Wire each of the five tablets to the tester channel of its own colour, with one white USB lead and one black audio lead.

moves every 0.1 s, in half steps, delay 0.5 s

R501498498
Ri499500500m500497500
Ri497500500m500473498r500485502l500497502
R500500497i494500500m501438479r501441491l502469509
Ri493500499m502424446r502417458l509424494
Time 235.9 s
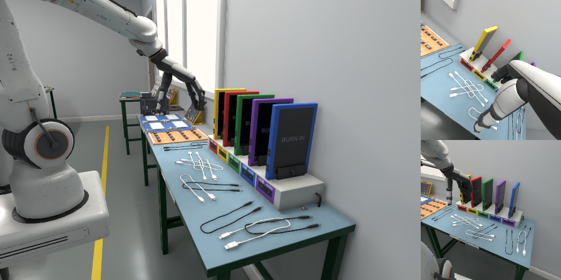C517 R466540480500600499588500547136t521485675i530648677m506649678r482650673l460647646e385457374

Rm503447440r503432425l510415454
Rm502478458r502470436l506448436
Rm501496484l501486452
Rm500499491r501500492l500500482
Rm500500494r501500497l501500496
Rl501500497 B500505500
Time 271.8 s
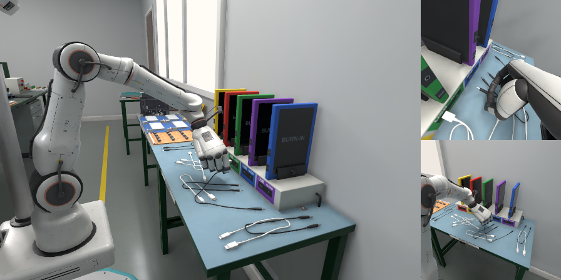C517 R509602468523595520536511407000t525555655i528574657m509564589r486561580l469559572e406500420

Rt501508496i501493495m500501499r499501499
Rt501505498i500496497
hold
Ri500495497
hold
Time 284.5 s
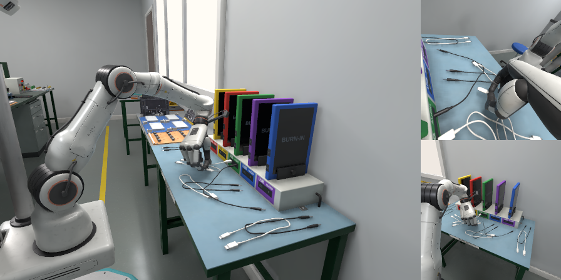C517 R493601472526596487460499408000t524558655i527577657m509562597r486557587l470557578e420512439

R523472509499464494500t502510495
R525474510499464494500
R525474510499464494500t502511494i502489494m500501499r500501498l500500499
R529476511499462494500
R529480511499464494500t502512493m500501498r500501498l500501499
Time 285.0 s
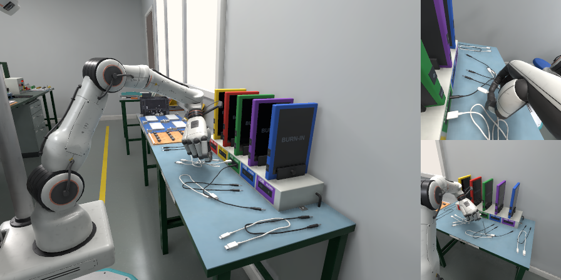C517 R498593475531595494491497400000t524558655i526577657m509563592r486559583l469558575e413507435

R527484510501466496500
R526488508501474496500
R525494506502484497500
R519496504502492497500
R509496501t502511494m500500499r500501499l500500499
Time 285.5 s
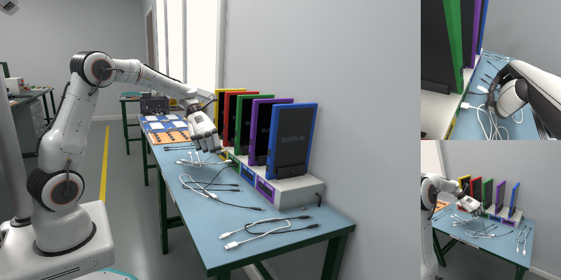C517 R506587479535593504525495403000t524558655i527576657m509564591r486560581l469559573e408503429

Rt502510495i501491495
Rt501506497i500494497
Ri500495498
Rl501500500
hold
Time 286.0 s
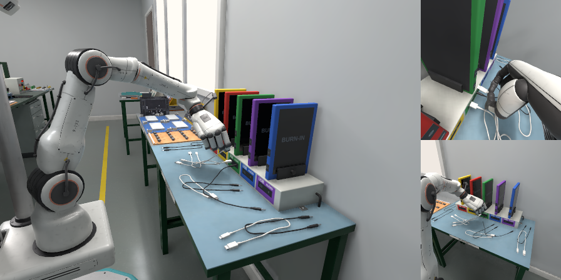C517 R512586481536593510539495408000t524558655i527576657m509564590r486561580l469560573e407503427

R500498497503500502500
R501498498510500507500
R504496498516500512500
R504496498523498516500t501507497i501494497
R504496498526498518500t501508496i501493496
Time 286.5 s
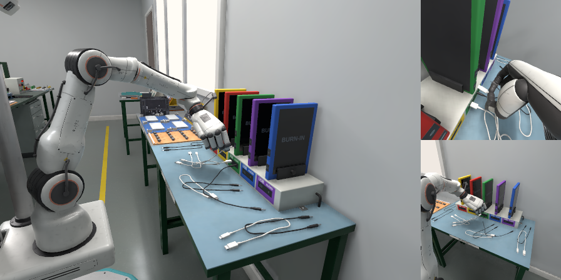C517 R512586481536593510539495408000t524558655i526576657m509564589r486561580l469560572e407502427

R504494498526498518500t502509495i502492496
R504494498521498515500t502511494i502491495
R501494498515500510500i502490494
R500496500508500506500i501491495
Rt501507496i500494497
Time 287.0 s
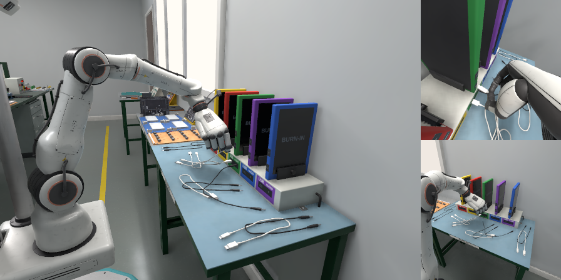C517 R512586482524593528538517409000t524558655i526576657m509564589r486561580l469560572e407501423

Ri501495497
hold
hold
R499498494501496498500t501506497
R499498494501492498500
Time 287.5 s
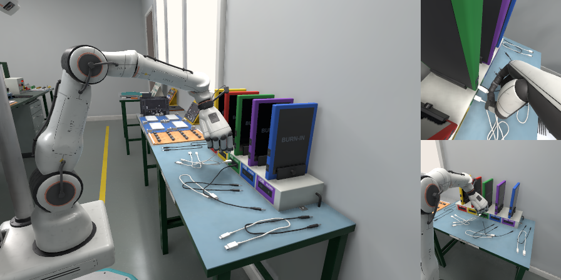C517 R513585483517592537537528412000t524558655i526576657m509564589r486561580l469560572e407501421

R499496494502490497500
R501496496504492498500
R502496497
R506498499
R504498501
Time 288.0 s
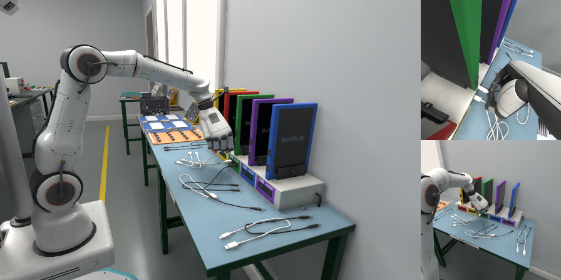C517 R513585483516591538541528413000t524558655i527576657m509564589r486561580l469560572e407500420

R503498500
R500494500
Rt502507496i501494497
R501492498t502508496i501493497
Rt502509495i502492496
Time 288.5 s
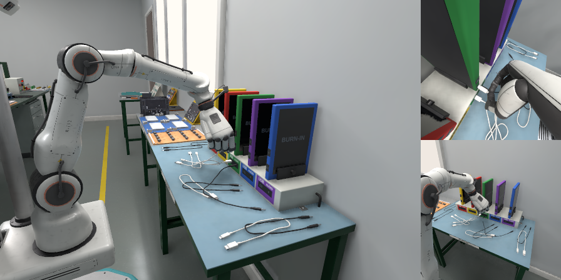C517 R514585483516591539543529415000t524558655i527576657m509564589r486561580l469560572e406500419

R502492501t502511494i502491495
R502492501t502512494i502489494
R502496497t502513493i501488493
R503498495
Rt503511494i502490495
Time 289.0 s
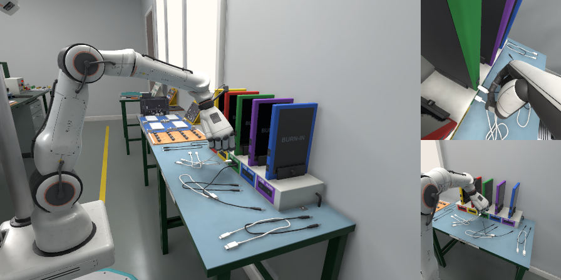C517 R513584483516591539543529415000t524558655i527576657m509564589r486561580l469560572e406500419

Rt503510494i502491495
Rt503511494i502490495
Rt503513493i502489494
Ri502488493
R503498500t504516491i503486491m500500501
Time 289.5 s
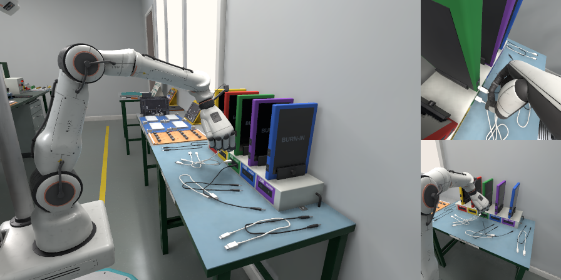C517 R514584483516591539543529415000t523558655i526576657m509564589r486561580l469560572e406500419

R506496499t505524486i505479486r500500501l501499501
R509496501t506527483i506476483
R510494502r499500500
R509496504l500501499
R509494504i506475483m500500499
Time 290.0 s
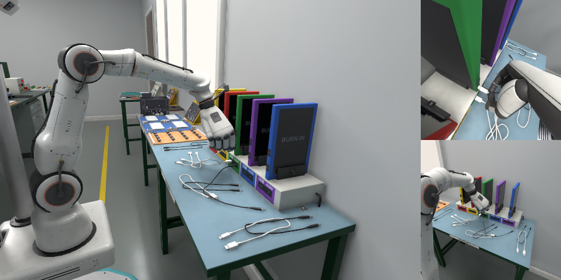C517 R514584483516591539543529415000t523558655i526576657m509564589r486561580l469560572e406500419

R509496504
R510496502
R510496502
hold
Rt506525484i505477484r500500499
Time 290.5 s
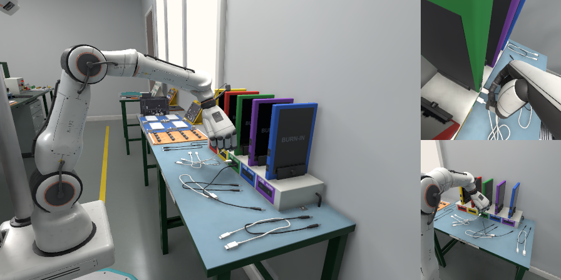C517 R516583484516591539543529415000t522559655i526576657m509564589r485561580l469560572e408501420

Rt505523486i504479487m500500501l501499501
Rt505520488i504482489m500500502r500500501
Rt504517490i503484490m500500503r500499502l501499502
Rt503515491i502486492m500499503r500499502l501499502
Rt503512493i502489494m500499503r500499503l501499503
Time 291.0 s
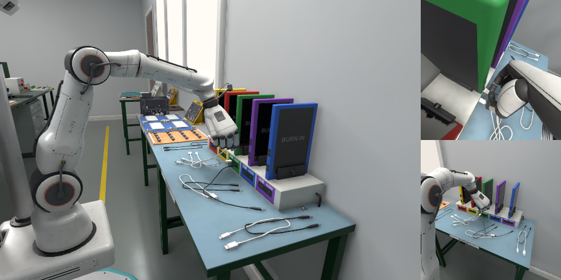C517 R518583485516590539543529415000t523559655i526576657m509564589r485561580l469560572e409501421

Rt503509495i502492496m500499504r500499503l501499503
Rt503506497i501495497m500500504r500499503l501499503
Rt503505497m500500505r500499504l501499503
hold
Ri501495497m500500504r500499503l501500503
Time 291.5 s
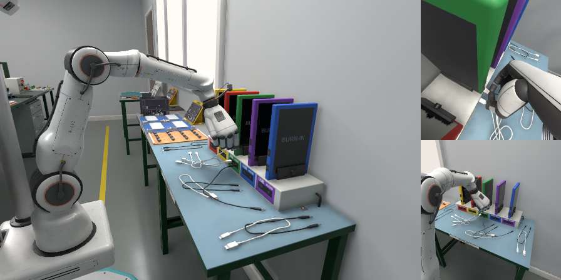C517 R518583485516590539543529415000t522559655i526576657m509563592r486560582l469558575e409501421

hold
hold
Rr500500501
hold
hold
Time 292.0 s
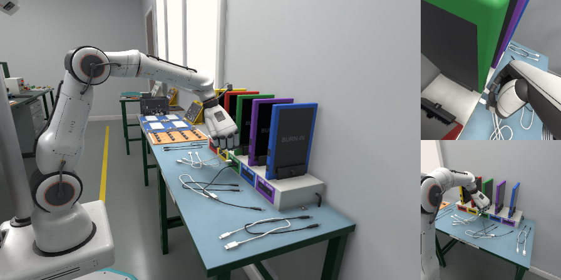C517 R518583485516590539543529415000t522559655i526576657m509562599r486558588l470556579e409501421

hold
hold
R495498497
R489498495
R483498493
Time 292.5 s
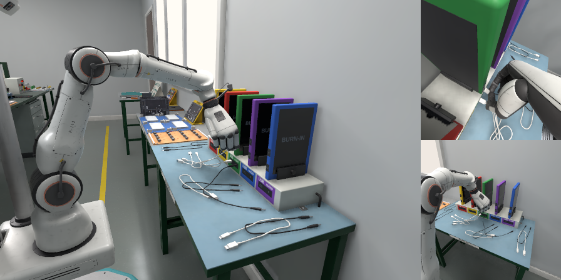C517 R518583485516590539543529415000t522559655i526576657m509562600r486558589l470557581e409501421

R478500489t502506497m500500499r500500499l500500499
R476500488t502507496i501494497m500500497r500501496l500500497
R478498489m500500496
R486498495t502508496i501493497m500500496r500501496l501501497
R494498498499500502500m500500496r500501496l501501497
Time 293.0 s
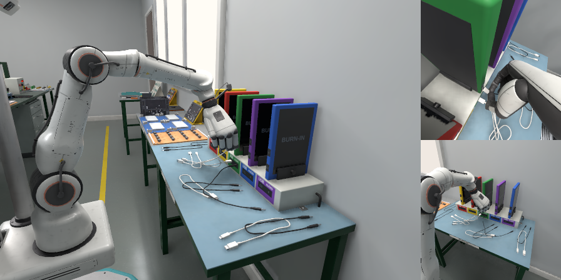C517 R516583484516590539543529415000t523558655i527576657m509562600r486558589l470557581e408501420

Rm500500496r500501496l501501497
Rm500500496r500501496l500501497
R497498498i501494497m500501496
R489500495498502499500r499502498l500501498
R480502491498504499500m500501498
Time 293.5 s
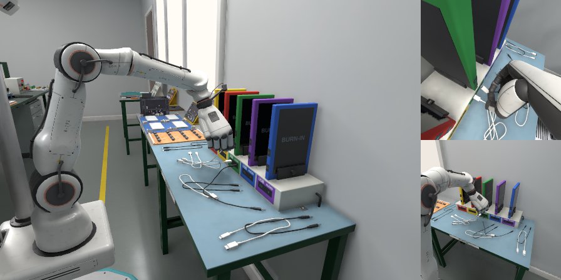C517 R512583482516591539543529415000t523558656i526575657m510562595r486559584l470558576e405500418

R471508489496512499500
R468516487491522499500
R465524487488528499500r500500499
R462528488488530499500t502509495i502492496
R462532488487530501500t502511494i502491495
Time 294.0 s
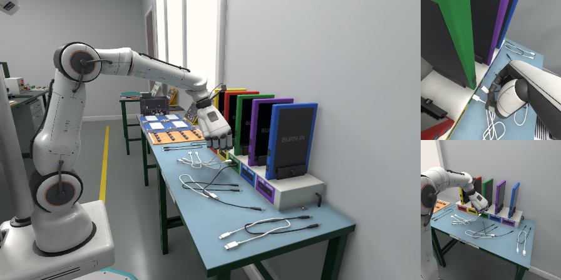C517 R510583481517591538542528414000t523558656i526575657m510563589r486561580l469559573e403499417

R463534486487532501500t502512493i502490494
R465536487486532502500t503513493i502489494
R468538487486532502500t503514492i502488493
R471540489487532505500
R474540489488530506500
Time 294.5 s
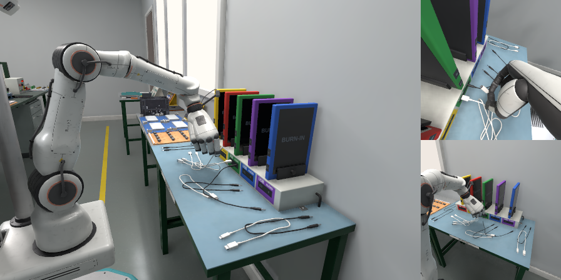C517 R501590477526594524520519404000t524558656i527575657m510564589r486561579l469559572e404500421

R479542488488530506500
R486544488489528505500
R496540492492524504500
R502530494495516504500
R505522493t502512493i502490494
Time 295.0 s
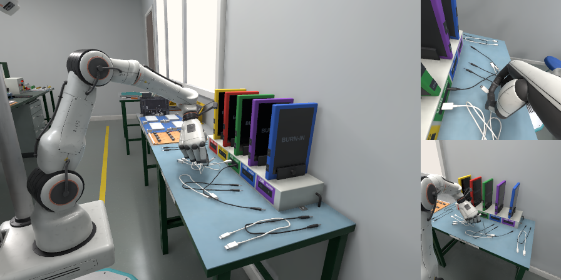C517 R493600473528596504490507401000t524559656i526575657m510564589r486561579l469559572e409504430

R505518493t502511494i502491495
R503510495500500500500t502507496i501494497
hold
hold
hold
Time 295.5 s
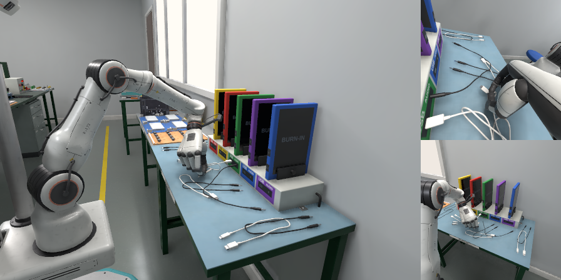C517 R492610471525597493472500404000t524558656i526575657m510564589r486561579l469559572e417510437

hold
hold
hold
hold
hold
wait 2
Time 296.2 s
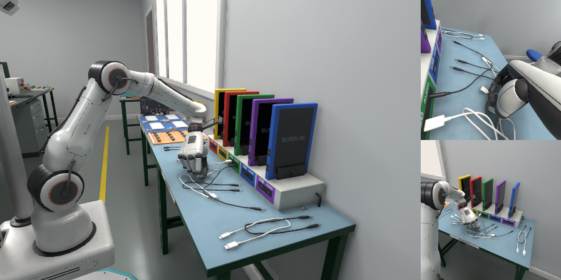C517 R492611471525597492472500404000t523558656i526575657m510564589r486561579l469559572e417510438

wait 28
Rt502505497i501497498m499500503r500499502l501499502
Rt501498498i500503499m500496506r500499505l501499504
Rt501491500i499508500m499499513r500499508l501497510
Rt500490500i498509500m500499508r500497511l501498506
Rm500500505l500499503
Ri500502500m500500503r500498505l500500502
Rm500500503
Rm500500503r500500501l501500502
Rm500501503l501500502
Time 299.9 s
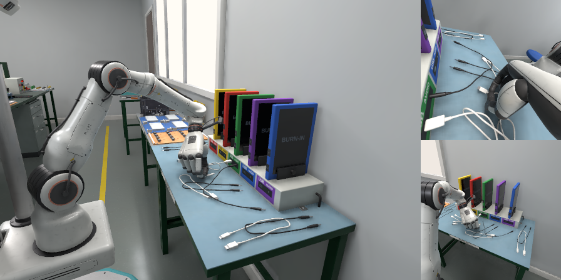C517 R492611471525597492472500404000t524551655i526583657m509561600r486559589l470556581e417510438

hold
hold
R502498497
R509500491
R511504488
R506504492
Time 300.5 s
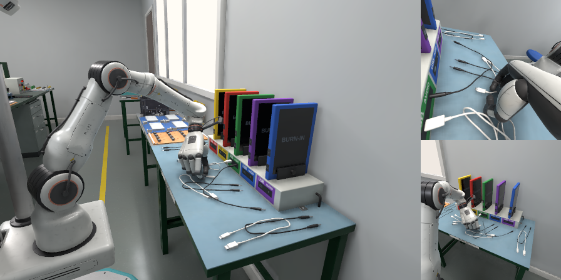C517 R492611471525597492472500404004t524548655i526585657m509562605r486557594l470556584e417510438

R501502496t500505500i500495500
hold
Rt500505500i500495500
Rt501503500i501495500
Rt501503500i501495500
R498500499t500503500i501494500
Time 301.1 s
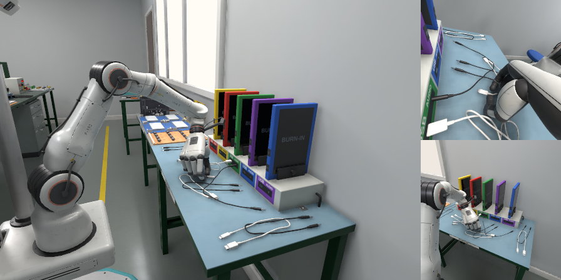C517 R494612469525597493472500404004t524548655i526585657m509562605r486557594l470556584e418510437

R498502499t500499500i500499500
Rt500503498i500497498m500500499r500500499
Rt500504498i500496497m500500496r500501496l500500498
Rr500500496l500500497
R500502497m500500496r500501496l500500497
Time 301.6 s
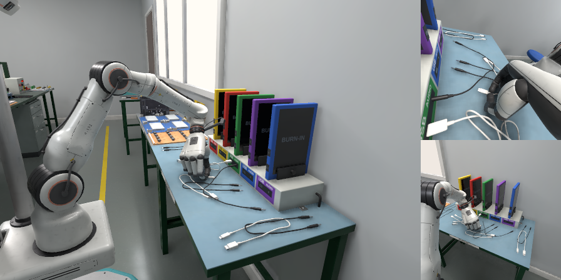C517 R494612469525597493472500404000t525554655i527577657m509562605r486557594l470556584e418510437

hold
Rl501500499
Rm500500499
hold
hold
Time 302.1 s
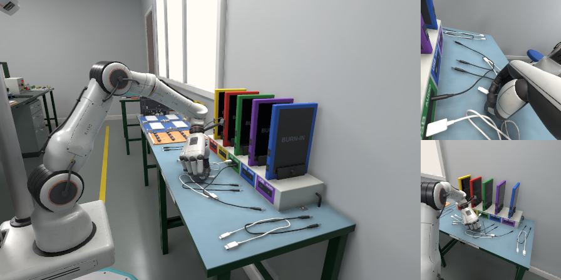C517 R494612469525597493472500404000t525555654i527575656m509562601r486557590l469556581e418511438

R500486497500498500500
R501474498503494500500
R504458501507484497500m499500499r500500499l500501499
R506450502508476496500t501504498i501496498m500500497r500501497l500501497
R511444508510470497500m500500496r500501496l501501497
R518444513510468497500t501505498i501495498m500500496r500501496l501501497
R526444516510466497500t500506497i501494497m500500496r499501496l500501497
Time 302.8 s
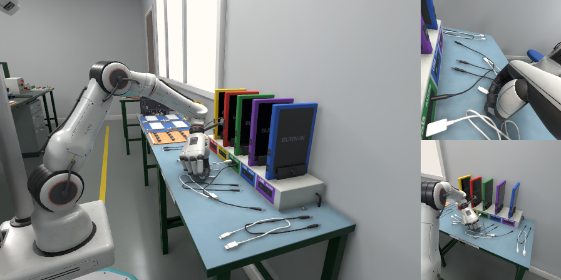C517 R494611469525597493473500404000t525555654i527575656m509562599r486558589l470556580e417509436

R529448518511466498500t500507497m500501496l500501497
R534452521511466498500t500506497i501495497m500501496r499501497l500501497
R538456522511468498500t501507497i501494497m500501497r500502498
R539466520513470499500t501508496i501492496r500502498
R541472519510472500500t501509495i502491495
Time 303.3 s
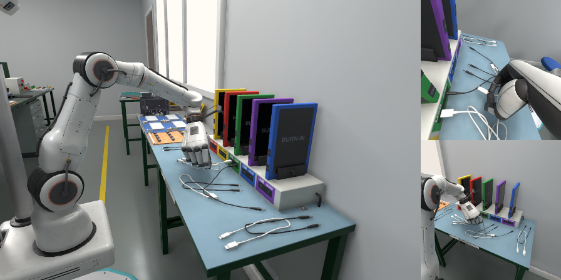C517 R497597472527596508498508400000t525555654i527574656m509562595r486559584l470558576e409503427

R536484515507480500500t501510495
R527492510506490499500t501511495i502490494
R515498503
R503498500501500498500t501512494i501489493
R498498499t501508496i501492496m500500499
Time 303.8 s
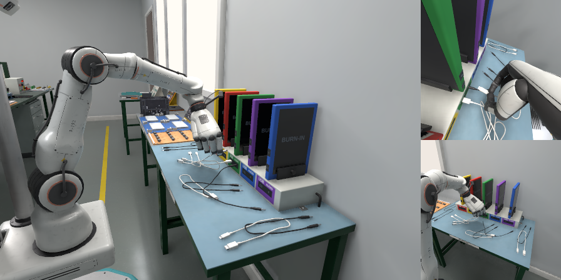C517 R507587480522594525528518406000t525555654i527574656m509564590r486561580l469559573e407501423

Rt501505498i501495498r500500499l500501499
R500498497
R504504498497500498500
R506506499493500495500t501506497i501495497
R506508499492500497500
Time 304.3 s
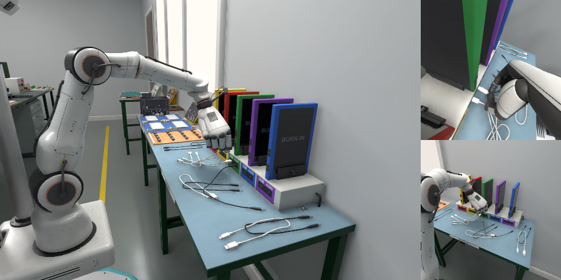C517 R512585482520594529535521409000t524555655i527574656m509564590r486561580l469559573e408502423

R506506499492500497500
R506502499
R504498501
R504498501
R503498500
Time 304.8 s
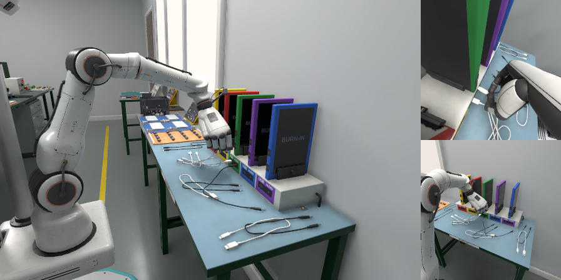C517 R513586482522594526535517408000t524555655i527574657m509564589r486561579l469560572e409502425

R503494500t501507497i501494497
R502492501t501508496i501493496
R502492501t502510495i502492495
R502492501t502511494i502491494
Rt503512494i502489494
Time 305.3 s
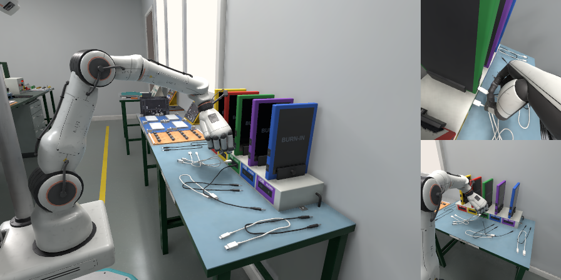C517 R514587482522595523535514407000t524555655i527574657m509564589r486561579l469560572e411503426

R502492501i502489493
R503490500
R502490497
R502490497
R504490498
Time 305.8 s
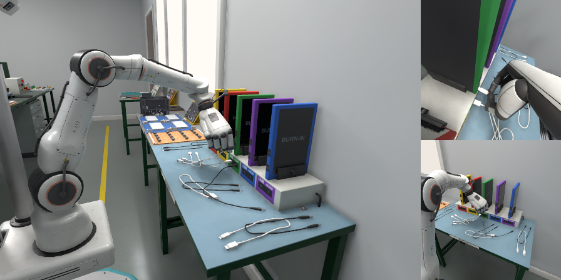C517 R514586482523595523535514408000t523555655i527574657m509564589r486561579l469560572e410503426

hold
R502496497
hold
hold
R504496501t504515492i503486492m500500501l501499501
